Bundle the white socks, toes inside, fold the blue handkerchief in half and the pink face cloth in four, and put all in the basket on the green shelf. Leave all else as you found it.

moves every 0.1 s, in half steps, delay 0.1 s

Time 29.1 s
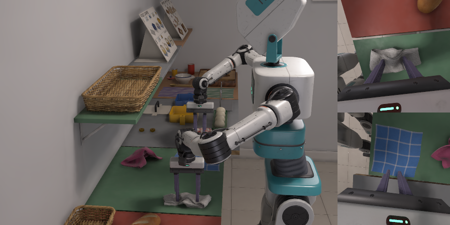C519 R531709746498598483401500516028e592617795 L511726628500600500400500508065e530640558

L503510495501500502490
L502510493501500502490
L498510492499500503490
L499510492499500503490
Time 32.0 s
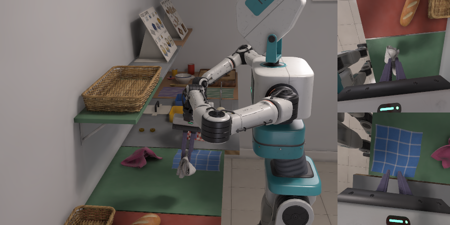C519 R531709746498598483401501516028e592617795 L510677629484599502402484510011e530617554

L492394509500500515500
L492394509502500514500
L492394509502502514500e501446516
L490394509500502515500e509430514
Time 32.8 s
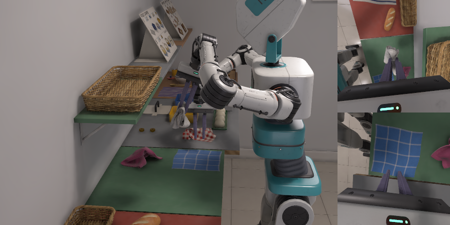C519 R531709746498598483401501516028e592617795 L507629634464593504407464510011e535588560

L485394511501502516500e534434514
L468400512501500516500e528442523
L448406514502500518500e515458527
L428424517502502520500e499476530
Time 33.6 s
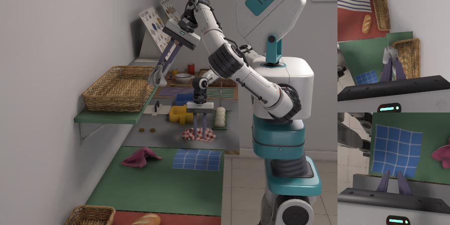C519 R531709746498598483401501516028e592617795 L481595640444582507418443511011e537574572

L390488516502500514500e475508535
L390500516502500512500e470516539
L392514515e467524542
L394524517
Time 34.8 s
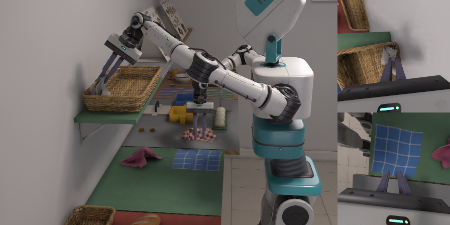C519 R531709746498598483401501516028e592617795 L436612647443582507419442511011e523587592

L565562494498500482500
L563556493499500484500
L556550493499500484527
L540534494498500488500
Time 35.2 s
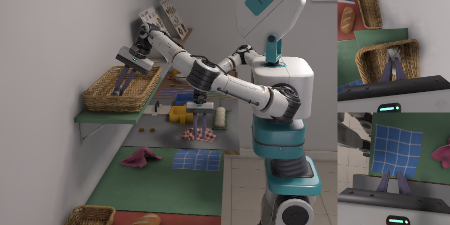C519 R531709746498598483401501516028e592617795 L449624645453588506413452512011e523591583

L518514498
L504502501
L501498502
L502494499
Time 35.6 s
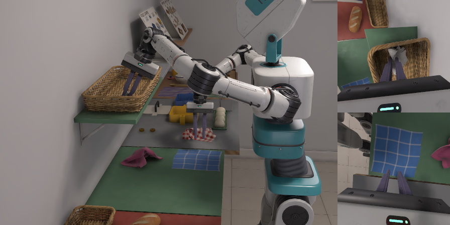C519 R531709746498598483401501516028e592617795 L453627645456590506411456512011e523591582

L504492499
L502494499
hold
hold
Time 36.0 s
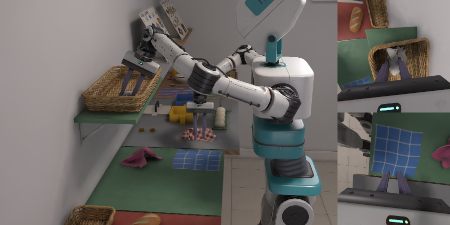C519 R531709746498598483401501516028e592617795 L453626644456590506411456512038e523591582

hold
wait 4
R501516502500500500503 L516468499e512478498
R501530504501500502500 L537436497500500500490
R501532504 L565424507501500497490
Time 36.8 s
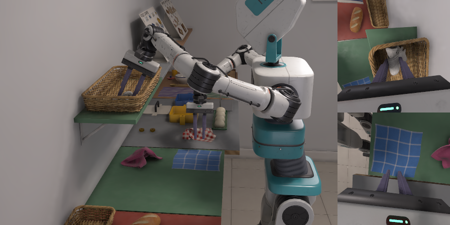C519 R531711746498598483401501516028e591618795 L456621644456590506411456512038e525587582

R500528500 L585434517503500495492
R499524498 L603460533502502493500
R501522497 L613492544503502491500e514478498
L611522553505502490500e506490498
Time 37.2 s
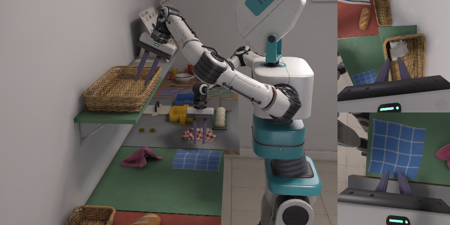C519 R531717746497598483401500516031e589619795 L475610649459591508410458512028e529581581

R500504500 L602548556507502487500e497504503
L579578557508502485500e485522507
L557600555507504483500e477536507
L544614551507504483500
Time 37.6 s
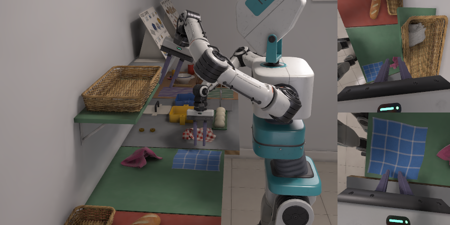C519 R531718746497598483401500516031e589619795 L495622661467594513407465511030e526584582

L537616549508504485500
L534616548508502485500
L535614550508502485500e476550516
L532614549508504487500
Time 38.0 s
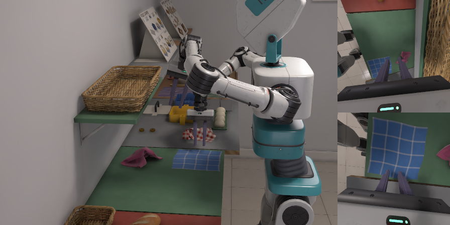C519 R531718746497598483401500516031e589619795 L503647672478596518404476512030e520596586

L534612548508504487500
L534614548508504487500
L532612549508502487500
L534612548508502487500e488562527
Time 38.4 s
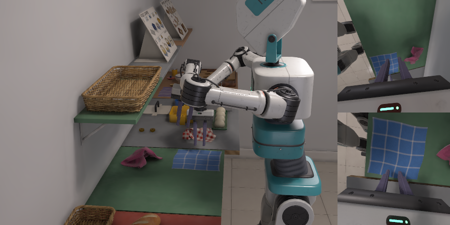C519 R531718746497598483401500516031e589619795 L511672682488596524402485513030e516610592

L534612548508504487500
L532612547509504489500
L532610547509502489500
L532608547508502487500
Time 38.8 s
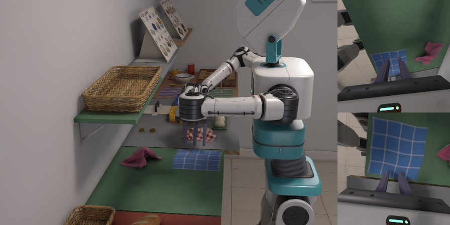C519 R531718746497598483401500516031e589619795 L518697693498596530401494515030e515625600

L528600543507502489500e508568531
L518576532506502494500e508546525
L508550518
L502524508
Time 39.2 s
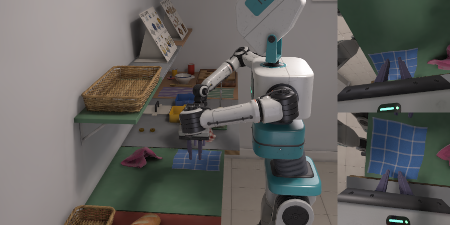C519 R531718746497598483401500516031e589619795 L523716701506594534401500516030e516637605

hold
hold
hold
hold
L500500500
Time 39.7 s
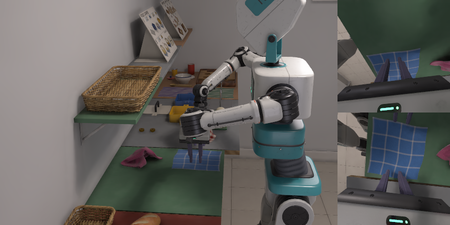C519 R531718746497598483401500516031e589619795 L524718701505594534401500516030e516637606

R500512500 L500512500
R498534501e489518499 L500534500
R498546501e486524496 L498544501e504516505
R499540498e488518495 L500540500e506522506
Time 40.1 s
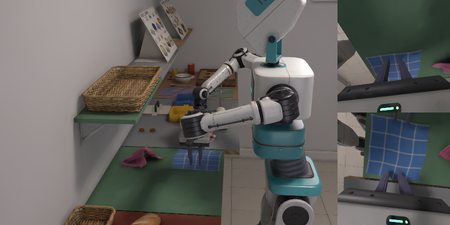C519 R531725746497598483401500516031e587622794 L523724701506594534401500516030e517640607

R499524498500500500469 L500524500500500500470e506516505
L499512498
R501508497 L501512496
L500512494
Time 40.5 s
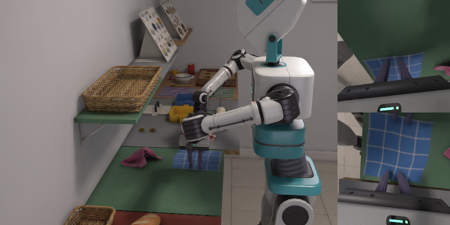C519 R530727745497599483401500516012e586623794 L524726702506594535401500516010e518642607

L498512492
R502508499
R501508497 L498512492
hold
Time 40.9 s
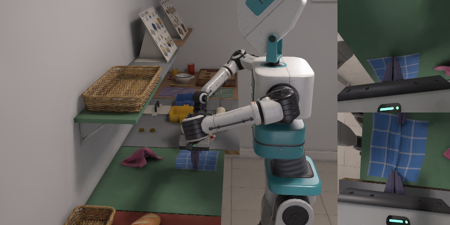C519 R530727745497599483401500516002e586623794 L523726702506593535401500516002e518642606

hold
hold
R500470494498500501500 L498474488496500501500
R500430487499500503500 L496434482495500504500
R498402486501500504500 L496402482497498505500
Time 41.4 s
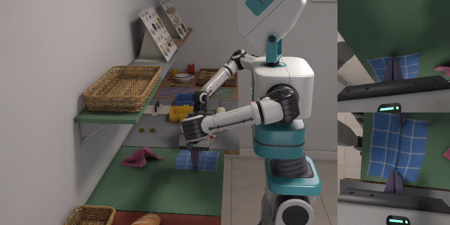C519 R530722744496598482401499516002e589621795 L523722700505594534401499516002e516638604

R499394484502500506500 L500396479497498505500
R495394478500500506500 L497396478498498507500e492432473
R495396477500500506500 L492398475499498509500e495428477
R492396473501502508500 L490398469497498509500
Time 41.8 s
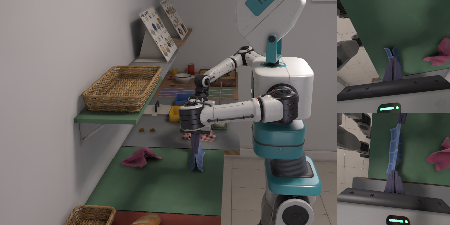C519 R529699740491598483401494516002e594617796 L522699695499594533401494514002e515623598

R490396468502502512500e499468496 L491398465497498509500
R489398466502500512500 L489398464497498511500
R487400464500500513500 L488398462498498513500
R487400464500500513500 L488400462498496513500
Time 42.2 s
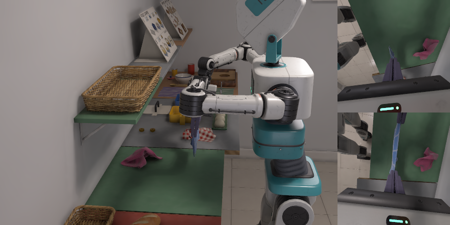C519 R527676733482597484403485517002e593610795 L520676688490594532402486513002e516610591

R487398464502500512500 L486400462496496514500
R485398465502500514500 L486400462496498514500e521436472
R485398465500502515500 L485398461498498513500
R487398464500502513500e481448481 L487398460498496513500
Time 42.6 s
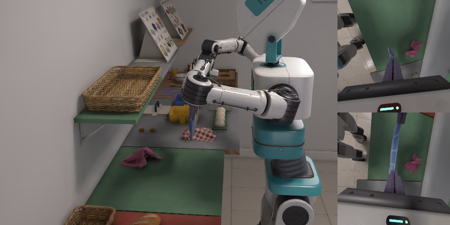C519 R524654725472595485405475517002e589602792 L517654680480593531404475511002e520597584

R487398464502500512500e482442476 L488398462496496514500
R485396467502500514500 L486398462496496514500
R485396467502502514500 L485398461498496513500
R485396465500502515500 L485398459498496513500
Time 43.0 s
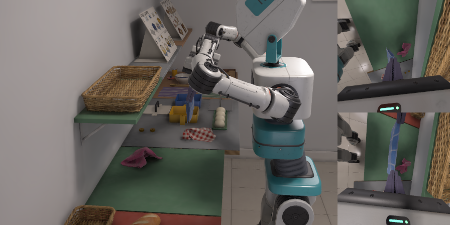C519 R522631717463592485408465517002e585590786 L515631672470591530406466509002e526587579

R483396466500502515500 L483398459496496514500e531456484
R473398469502500514500 L473400462497496516500e532456488
R459402471502500514500 L461404464497496516500
R437416474503502516500e477454455 L435418468497494518500
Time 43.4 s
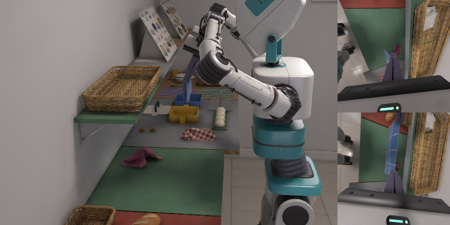C519 R517609709454588486412456517002e580579778 L510609664460587529411456508002e532579576

R414432481502504518500e473464456 L414432475499494517500
R398450490502502518500e466478460 L398452482499496517500
R388466498501502516500e461490464 L388466489499496517500
R383474501501502516500e459496463 L382476493499496517500
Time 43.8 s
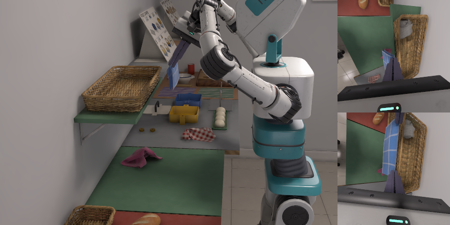C519 R499595705444582487417446517002e573573769 L493595660450582528416446506002e532578577

R383478501503502516500e458498461 L382480493499496517500
R384486505503504516500 L383488495500496515500
R383496508502504514500 L382498499500496513500
R383512514502502512500 L382512504500496513500
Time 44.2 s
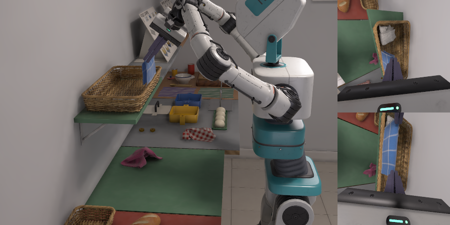C519 R475591704436576488423438517002e563574760 L469591659442576527421438504002e529580582

R384524518501502510500 L383524508499496511500e480518536
R386528519501502510500 L385530509499498511500e479520540
R389530520502502508500 L388532510501498510500e476522550
R391534520502502508500 L390536510501498508500
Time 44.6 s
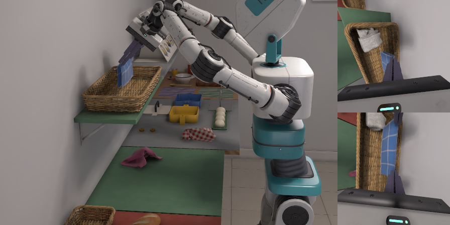C519 R451596707432572489427434517002e552579751 L445596662437573527425434503002e524584592

R401540519 L400540509
R452556513501502497500 L451556503497498497500
R508570506500502487500 L507572496496498489500
R544572501499500484500 L543574489497500484500
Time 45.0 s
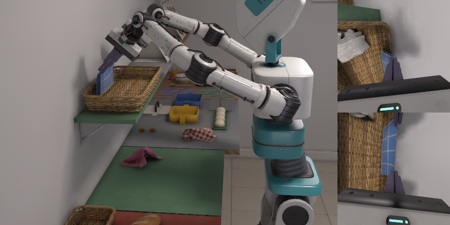C519 R437606709433573489426435518002e546585747 L431606664438574527424435503002e521590598

R556572499498498482500 L555574487496502480500
R559574500500498479500 L555574489496502480500e496520461
R557574501499500477500 L556576491495500478500e499514469
R554566498500500479500 L553568488496500480500
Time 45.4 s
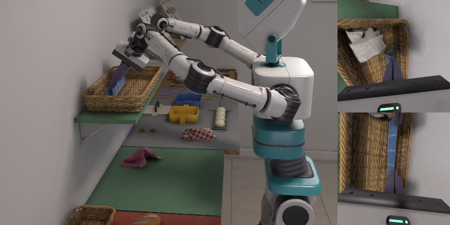C519 R449621707443581487418445517002e549588755 L443620662448581526417445506002e520594589

R546556500499500484514 L544558488495500483514
R530536503501500489500 L529536493
R516514505 L513514496
R511502503 L511504494499500498500
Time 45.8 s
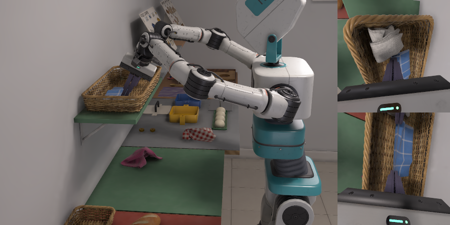C519 R457630707451586486413453517002e550590759 L451629661456586524412453507015e520596585

R514498498e508490504 L514500498
R516496499 L515498500
R515496500 L515496501
R508498499 L511496501
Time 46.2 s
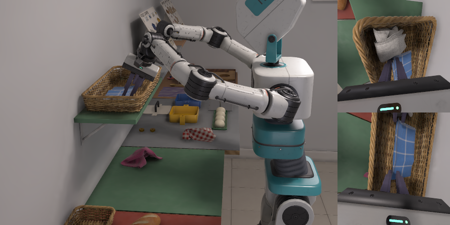C519 R461629706451586486413454517016e552588760 L454629660456587525412454507016e521596583

hold
hold
hold
hold
hold
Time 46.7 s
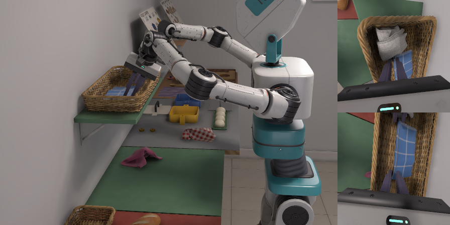C519 R461629706452586486413454517016e552588760 L455629660457587525412454507016e521596583

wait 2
L504496499495500497500
L508492498492498494500
L507492496490498495500
L505494488491500497500
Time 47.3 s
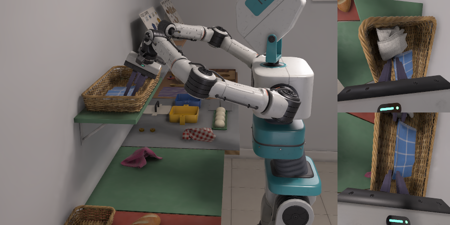C519 R461629706452586486413454517016e552588760 L456628660459589521410456508016e521594587

L503496482494500495500
L501498477497498497500
L500500475496500499500
L500498479496500499500
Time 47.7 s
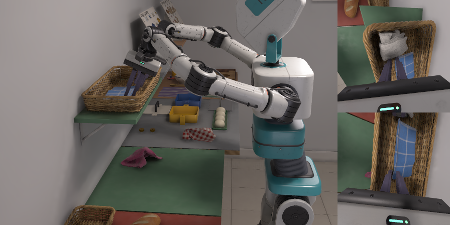C519 R461629706452586486413454517016e552588760 L456627656461590517409459509016e521593586

L499492492
L501486504
L502488508
hold
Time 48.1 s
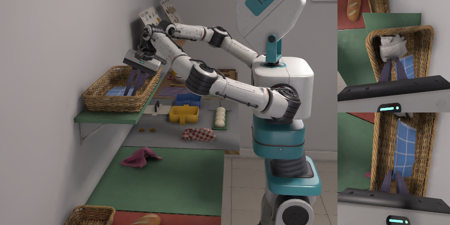C519 R461629706452586486413454517016e552588760 L456625654461591515409459510016e521592587

hold
hold
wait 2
R514470498 L512476498
R532438496500500500538 L526450496500500500520
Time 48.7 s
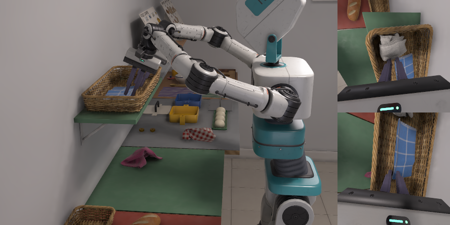C519 R462628706452587486413454517016e552587760 L457624655461591515409459510016e522591587

R555416495498502501500 L549440495504502499500e515468489
R572416496497504499500 L566446496505502496500e519472475
R592444500494510495500 L580460494508502493500e518484463
R609482507492516494500 L588478493512504492500e516498451
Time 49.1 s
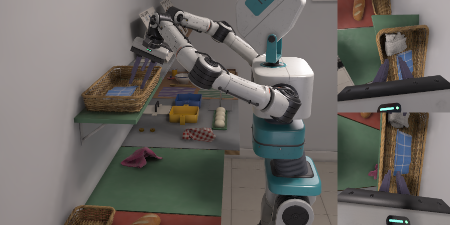C519 R475611705451586486413454520041e560580764 L468612654463591518409460510036e526586582

R613516512489522493500 L591504496517506488500e514516439
R604546515488526489500 L591524496520506485500
R572580517488528487500 L581548497524508484500
R542606520488530489500e526534542 L569566499526508483500
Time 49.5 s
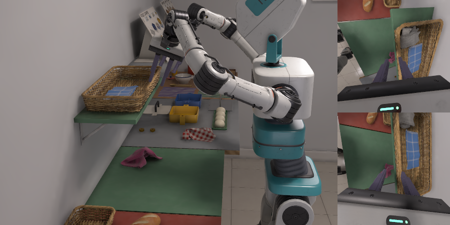C519 R498616708453587487416461538054e571583775 L488614652471590532406466509036e528592567

R525620519488530489500e518538536 L554582500527508481500
R519622519486528490500e510542531 L542590499529510480500
R514620519487526492500e507544527 L535594499530510482500
R514620519489526491500 L534594500528508483500
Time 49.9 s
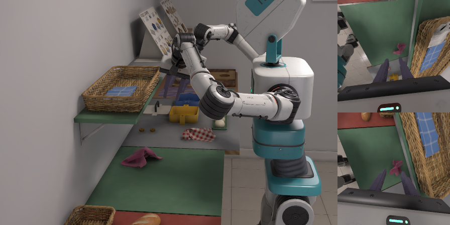C519 R503642712457589489425471560054e574592783 L499632652484584552403477509036e533609551

R510620520489528491500 L534592500529508485500
R502618520489530491500 L532592500529510485500
R488616521489530493500 L532592500529510485500
R472614524489530493500e479538498 L532590500529508485500e549548463
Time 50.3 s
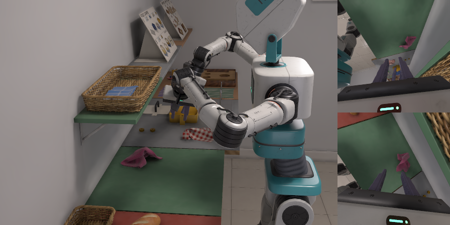C519 R504668716460591490438482577054e572602786 L506652652498572569402486512036e543625540

R455608525489530493500 L531590499529506485500
R445602526489530493500 L531588499527508487500
R441600525489532493500 L529588499527508487500
R439600526489532493500 L530586501527506487500
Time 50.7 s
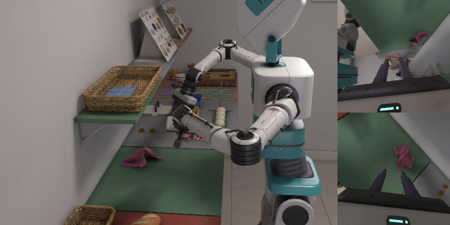C519 R494692722463593491457492590054e565611783 L513672652509555583401494515036e552635535

R441596525492530494500e457544472 L528580502524506488500
R446588521492526496500e461538470 L525568505520506491500
R460566513495518497500 L518548511513504494500
R477544505497508499500 L512528517506502498500e493516511
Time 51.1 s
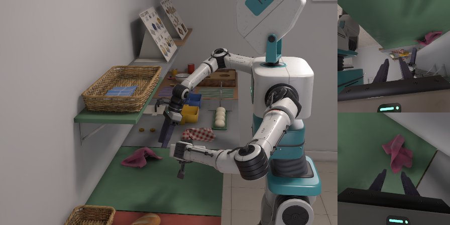C519 R483713727466594493477499597054e557620777 L519688653517539591402500518036e555645537

R488518502 L504510513
L502502506500500500500
hold
hold
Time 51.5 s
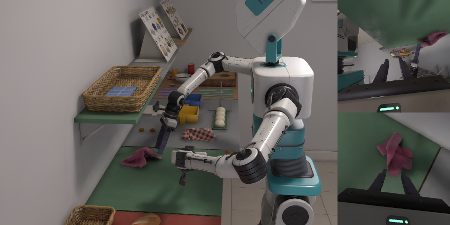C519 R480717727466594493478500598054e556621776 L520690655517537591402500519036e554645538

hold
R500500500
R500510500500502500500
R501528504500504500500
R499538504500504500500
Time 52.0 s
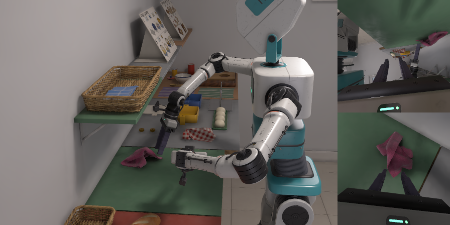C519 R481719728466594493480500598054e555623775 L520690655517537591402500519036e554645537

R499534504
R501528502
R500524500
R500518500500500500460
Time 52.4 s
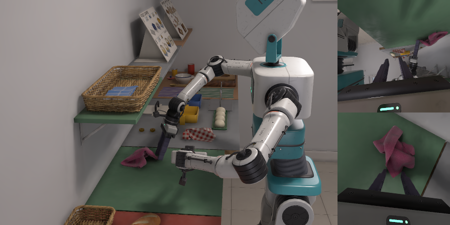C519 R481726728466594494481500598054e554626774 L520690655517537591402500519036e554645537

R502508499500500500460
R503504501500500500460
R504504501
hold
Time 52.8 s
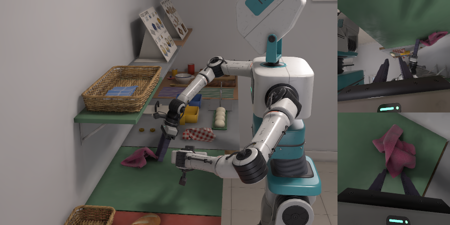C519 R481727728466594493481500598038e554627774 L520690655517537591402500519036e554645537

R503504503500500500490
R503504503500500500492
R504504501499500498493
R504504501499500498493
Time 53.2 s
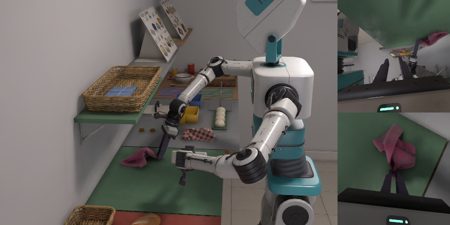C519 R481726729466594493481500598007e555627775 L520690655517537591402500519036e554645537

R504504499
hold
hold
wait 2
R522476489497506499497
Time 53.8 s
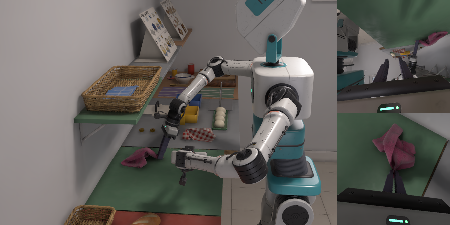C519 R481726729466594493481500598007e555627775 L520690655517537591402500519036e554645537

R544448480495510497500
R553424475491514497500
R558420471490516495500e532460528 Le500500500
R555414470490516495500e528458521
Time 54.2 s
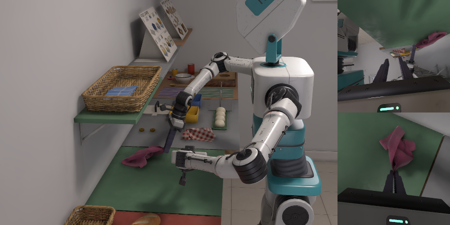C519 R492712723467594491490506599006e561620781 L520690655517537591402500519036e554645537

R549410468488518495500e527462519
R536404468486520496500e523464514
R526402469486522494504e514460504
R521400468487522492500
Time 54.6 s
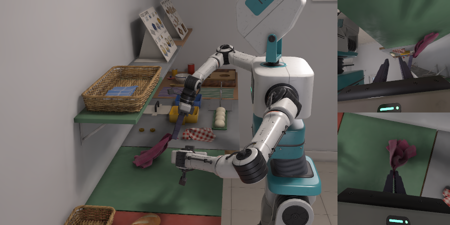C519 R501692716468594487505515599006e566612784 L520690655517537591402500519036e554645537

R518396469487522493500
R516398470486524494500
R516400470485524492500
R516400470485522492500
